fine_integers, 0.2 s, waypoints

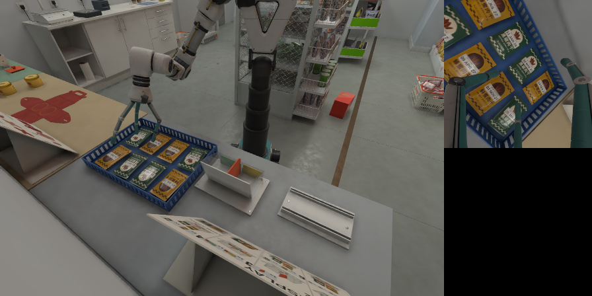R 537 -421 98, 39 -11 -91, 18 -96 20, 135, tips 0 -56 199, 95 55 194, -48 28 199. Base. Camera 1068 83 617, -71 -21 -68, -26 97 -3
53729,-42065,9775,29063,3234,5754,13499,0,-5596,19945,9516,5509,19420,-4842,2767,19919,0,0,0

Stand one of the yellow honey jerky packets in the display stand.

54033,-42054,8974,29365,3275,5064,13498,0,-5644,19942,9519,5517,19414,-4845,2755,19914,-1,-21,-1
